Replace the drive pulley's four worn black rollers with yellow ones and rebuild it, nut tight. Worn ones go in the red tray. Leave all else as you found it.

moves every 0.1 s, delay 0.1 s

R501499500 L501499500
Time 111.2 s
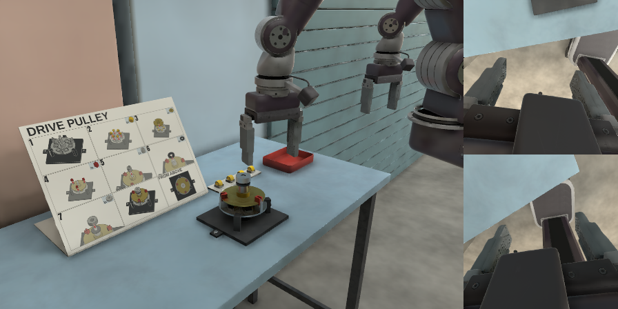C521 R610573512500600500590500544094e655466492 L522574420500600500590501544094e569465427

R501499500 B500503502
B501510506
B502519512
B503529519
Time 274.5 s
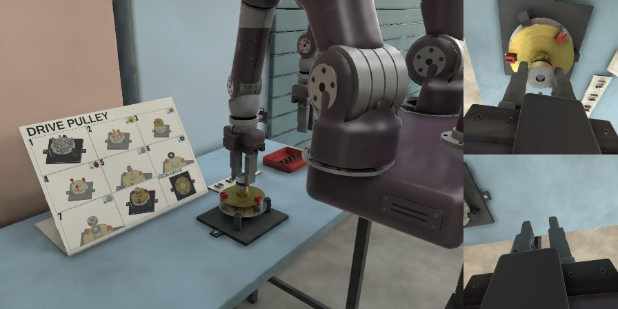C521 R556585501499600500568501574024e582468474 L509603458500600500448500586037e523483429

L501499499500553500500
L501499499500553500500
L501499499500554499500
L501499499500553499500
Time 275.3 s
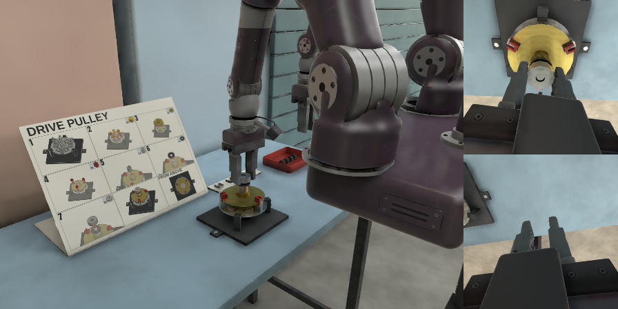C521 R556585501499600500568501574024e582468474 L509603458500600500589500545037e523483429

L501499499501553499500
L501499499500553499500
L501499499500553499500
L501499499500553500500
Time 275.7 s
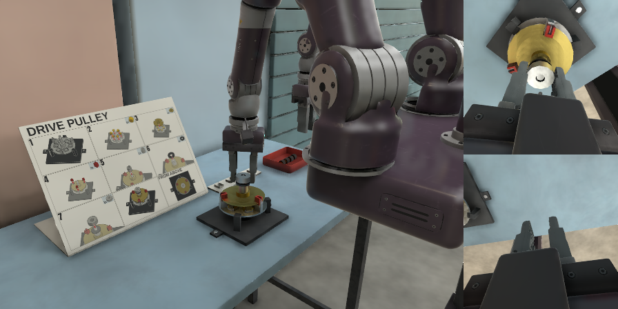C521 R556585501499600500568501574024e582468474 L509603458500600500594500466037e523484429

L501499499500553500500
L501499499500553499500
L501499499500551499500
L501499499500540500500
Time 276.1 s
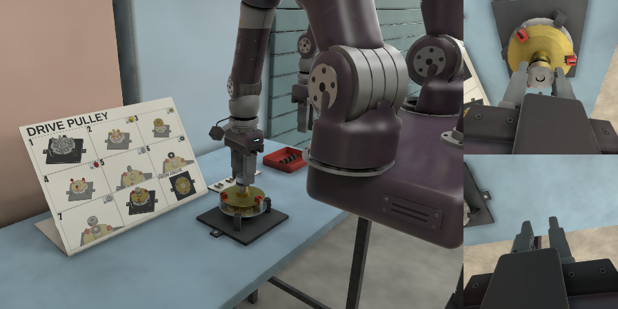C521 R556585501499600500568501574024e582468474 L509603458500600500548500412037e523484429

L501499499500529500500
L501499499500525500500
L501499499500525500500
L500499499500525500500
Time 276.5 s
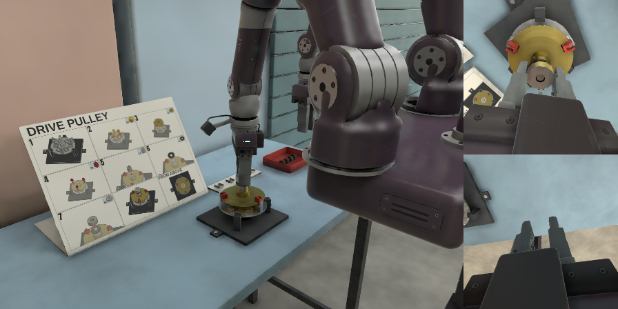C521 R556585501499600500568501574024e582468474 L509603458500600500501500400037e523484429

L500499499500524499500
L500499499500516500500
hold
L501499499500502500500
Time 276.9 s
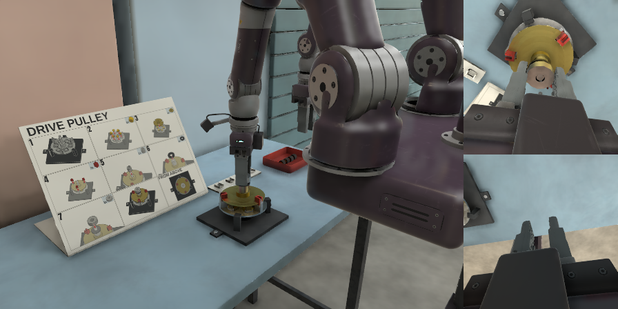C521 R556585501499600500568501574024e581468474 L509603458500600500479500402037e523484429

hold
hold
L501499499500511500500
L501499499500519500500
L500499499500514500500
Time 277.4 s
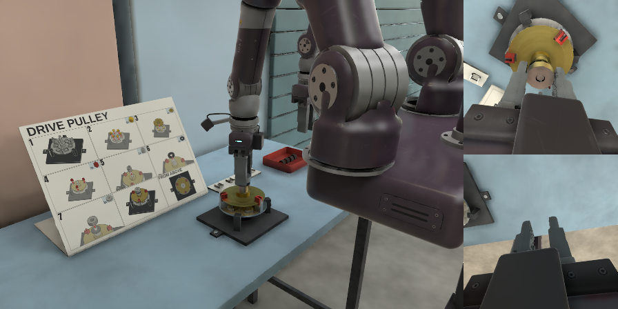C521 R556585501499600500568501574024e582468474 L509603457500600500469500405037e523484429

hold
hold
L500500499500510500500
L500500499500518500500
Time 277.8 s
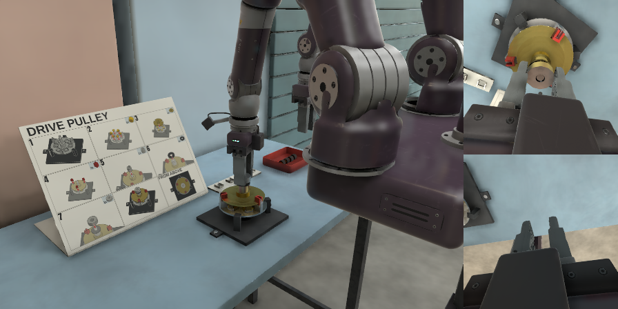C521 R556585501499600500568501574024e581468474 L509603458500600500456500410037e522484429

L501499499500513500500
hold
L501499498500503500500
hold
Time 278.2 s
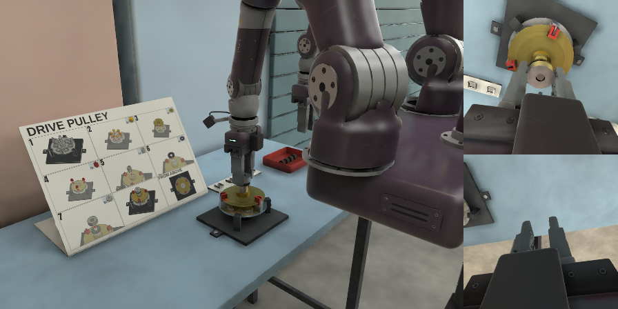C521 R556585501499600500568501574024e581468474 L509603458500600500447500415037e523484429

hold
L501499499500501500515
hold
hold
hold
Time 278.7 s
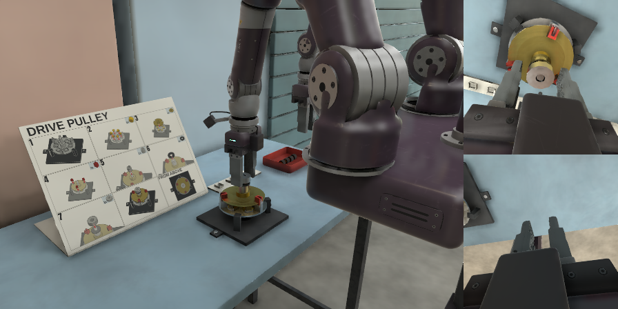C521 R556585501499600500568501574024e582468474 L509603458500600500446500416052e523484429

L500500499
hold
hold
hold
L501486499
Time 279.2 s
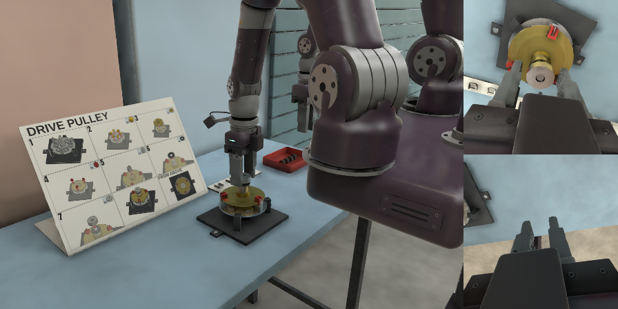C521 R556585501499600500568501574024e581468474 L509603458500600500446500416052e523484429

L500473498
L498465495500499500500
L494461489500494500500
L488466479500481500500
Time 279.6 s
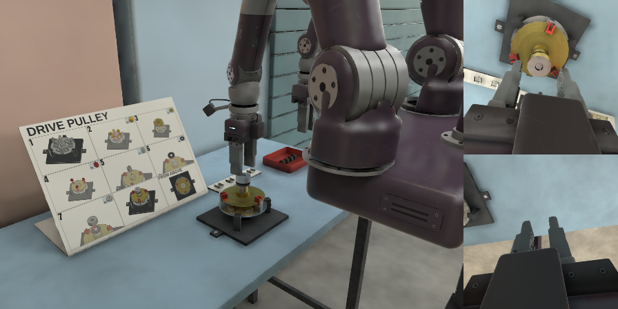C521 R556585501499600500568501574024e581468474 L509593457500600500447500415052e524477424

L482473469500468499500
L478477462499463499500
L477481461499464500500
L480484466499468500500
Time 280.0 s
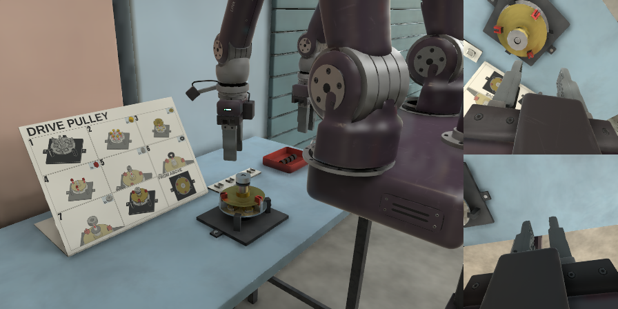C521 R556585501499600500568501574024e581468474 L502581445501600501485501401052e523467410

L486488474499476500500
L493493486499487501500
hold
L500499499
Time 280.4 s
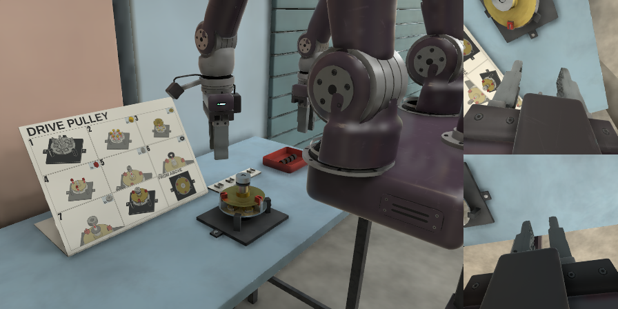C521 R556585501499600500568501574024e581468474 L495576433500600501521501402052e523463402

L500499499499500500500
hold
hold
hold
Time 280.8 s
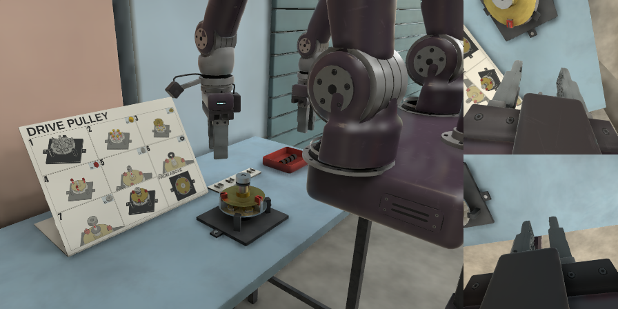C521 R556585501499600500568501574024e581468474 L495576433500600500521500402052e523463402

hold
hold
hold
hold
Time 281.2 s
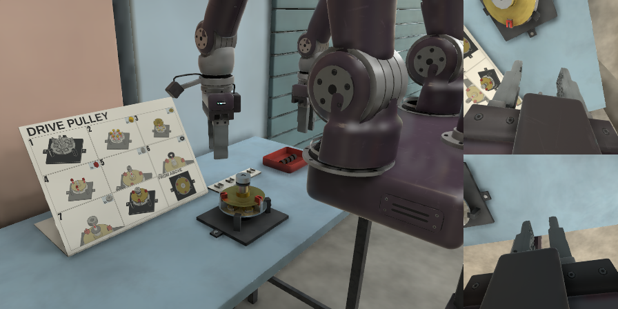C521 R556585501499600500568501574024e581468474 L495576433500600500521500402052e523463402

hold
hold
hold
hold
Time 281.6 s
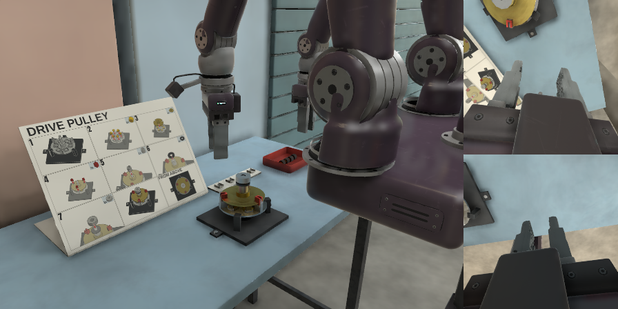C521 R556585501499600500568501574024e581468474 L495576433500600500521500402052e523463402

done
